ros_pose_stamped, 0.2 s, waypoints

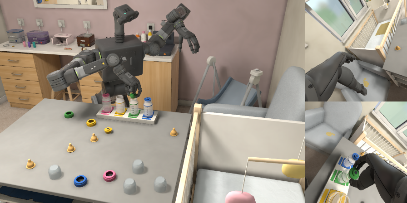R 420 -70 154, 0 0 -100, 74 67 0, 36, tips 15 19 124, 23 71 125, 6 70 125, -9 41 63, -21 40 57. L 401 288 346, 17 4 -98, -96 -20 -17, 96, tips 15 12 123, 21 -106 124, 4 -106 125, -13 -107 122, -28 -104 102. Base. Camera 1711 -570 848, -79 38 -47, 44 90 -2
right_pose: {position: {x: 0.4203, y: -0.0696, z: 0.1540}, orientation: {x: 0.404, y: 0.915, z: 0.001, w: 0.001}}
right_gripper: {position: 0.0361}
right_thumb: {thumb_x: 0.0154, thumb_y: 0.0193, thumb_z: 0.1243}
right_index: {index_x: 0.0235, index_y: 0.0708, index_z: 0.1251}
right_middle: {middle_x: 0.0064, middle_y: 0.0700, middle_z: 0.1252}
right_ring: {ring_x: -0.0095, ring_y: 0.0409, ring_z: 0.0625}
right_little: {little_x: -0.0211, little_y: 0.0400, little_z: 0.0565}
left_pose: {position: {x: 0.4009, y: 0.2883, z: 0.3461}, orientation: {x: -0.774, y: 0.627, z: -0.055, w: 0.068}}
left_gripper: {position: 0.0960}
left_thumb: {thumb_x: 0.0150, thumb_y: 0.0120, thumb_z: 0.1231}
left_index: {index_x: 0.0211, index_y: -0.1056, index_z: 0.1242}
left_middle: {middle_x: 0.0040, middle_y: -0.1062, middle_z: 0.1253}
left_ring: {ring_x: -0.0126, ring_y: -0.1069, ring_z: 0.1215}
left_little: {little_x: -0.0282, little_y: -0.1044, little_z: 0.1022}
base: {forward: 0.0000, left: 0.0000, turn_left: 0.000}

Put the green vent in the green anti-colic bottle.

right_pose: {position: {x: 0.4201, y: -0.0686, z: 0.1501}, orientation: {x: 0.407, y: 0.913, z: 0.001, w: 0.003}}
right_gripper: {position: 0.0222}
right_thumb: {thumb_x: 0.0157, thumb_y: 0.0234, thumb_z: 0.1238}
right_index: {index_x: 0.0231, index_y: 0.0706, index_z: 0.1254}
right_middle: {middle_x: 0.0064, middle_y: 0.0674, middle_z: 0.1244}
right_ring: {ring_x: -0.0095, ring_y: 0.0409, ring_z: 0.0624}
right_little: {little_x: -0.0209, little_y: 0.0401, little_z: 0.0565}
left_pose: {position: {x: 0.4012, y: 0.2888, z: 0.3458}, orientation: {x: -0.774, y: 0.627, z: -0.057, w: 0.065}}
base: {forward: 0.0000, left: 0.0001, turn_left: 0.000}
